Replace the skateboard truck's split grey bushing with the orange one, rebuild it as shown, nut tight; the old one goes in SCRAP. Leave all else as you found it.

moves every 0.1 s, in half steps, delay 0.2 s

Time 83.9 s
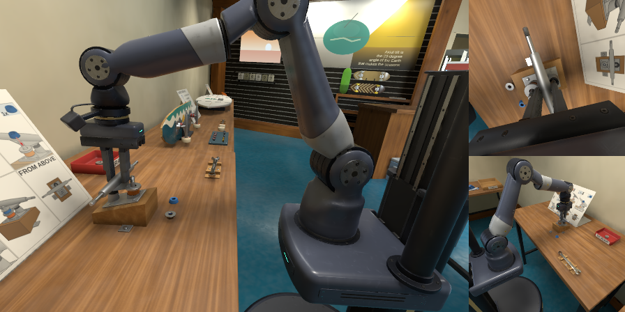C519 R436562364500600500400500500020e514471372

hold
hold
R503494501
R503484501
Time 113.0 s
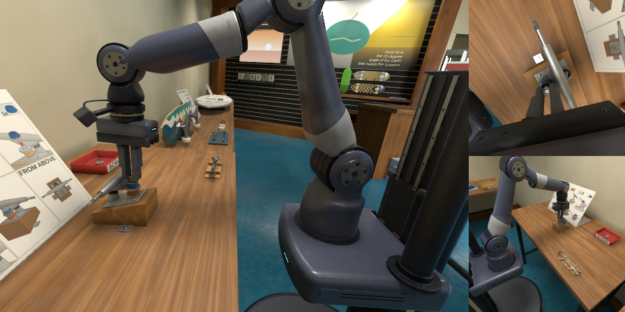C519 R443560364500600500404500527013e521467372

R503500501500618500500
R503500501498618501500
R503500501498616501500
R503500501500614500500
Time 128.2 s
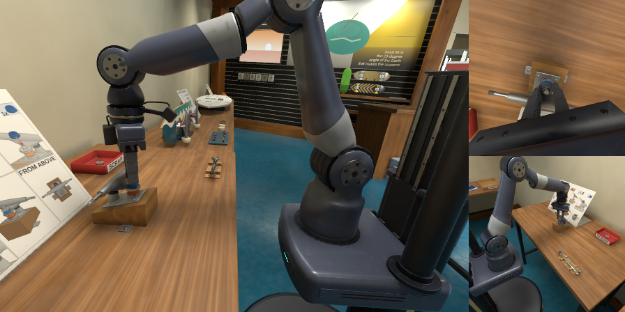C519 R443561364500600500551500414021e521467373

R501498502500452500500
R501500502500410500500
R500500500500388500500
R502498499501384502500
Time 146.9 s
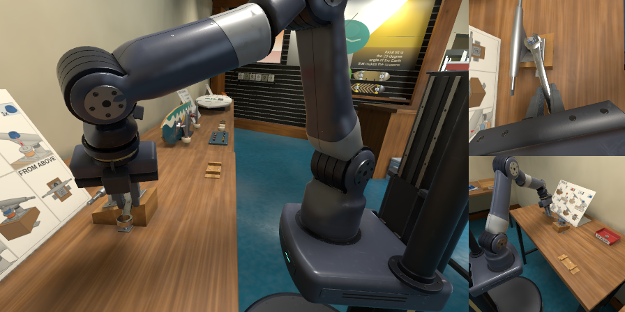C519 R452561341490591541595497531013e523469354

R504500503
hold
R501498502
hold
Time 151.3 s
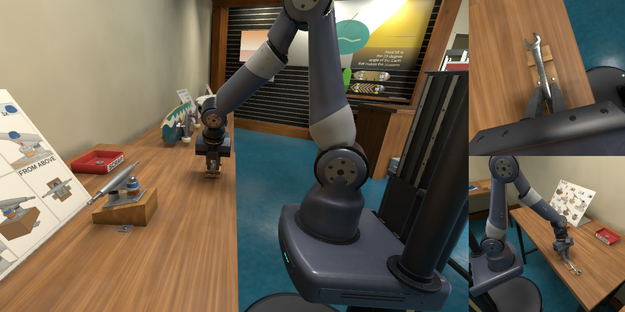C519 R483581435499591542600501500023e534462390

R500492500
R500478500
R501468502
R503464501
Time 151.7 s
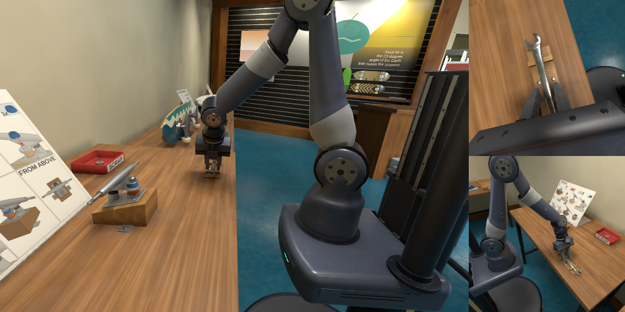C519 R483579435499591542600501501027e535461389

R501462502497500504540
R500456500495500509540
R500444500492498517540
R502426499489494523540
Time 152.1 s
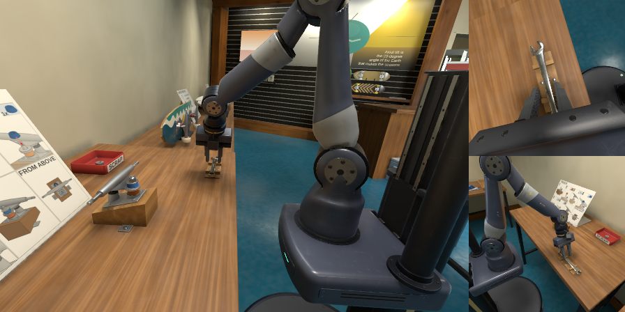C519 R483570436496591540600504501039e543459386

R503414501486494526532
R501412502486494526500
R498422501487494524500
R498438501490496520500
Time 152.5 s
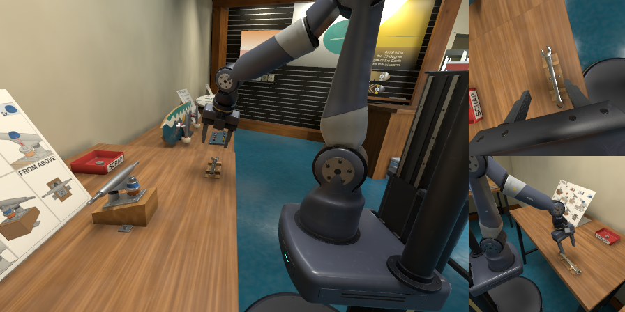C519 R483555436480592533598520503070e556456381

R500458500493496514500
R500474500497498508500
R498484501497500504500
hold
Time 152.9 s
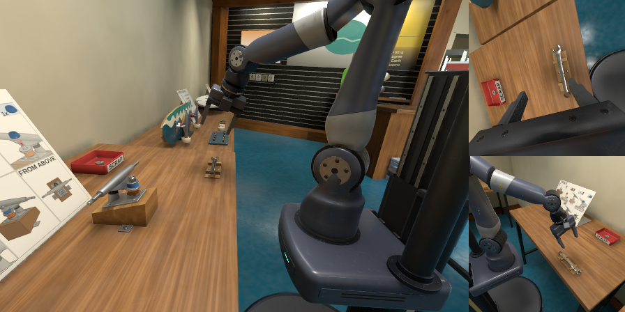C519 R483543436466591526594534505080e566456375

hold
hold
hold
hold
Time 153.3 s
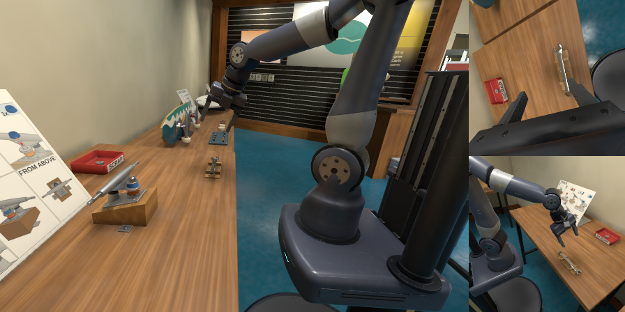C519 R483542436466591525594534504080e566456375

hold
hold
hold
hold
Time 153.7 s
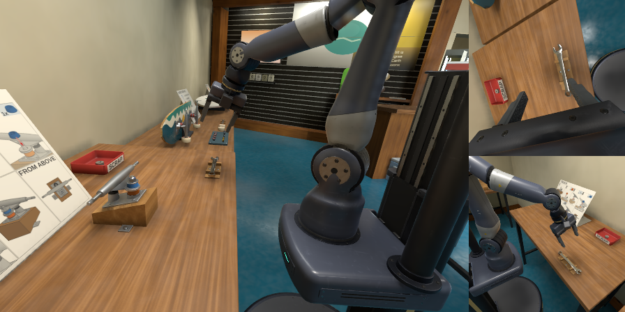C519 R483542436466591525594534504080e566456375

hold
hold
hold
hold
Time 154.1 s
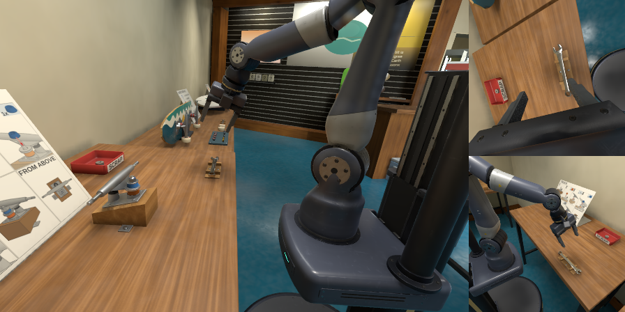C519 R483542436466591525594534504080e566456375

done
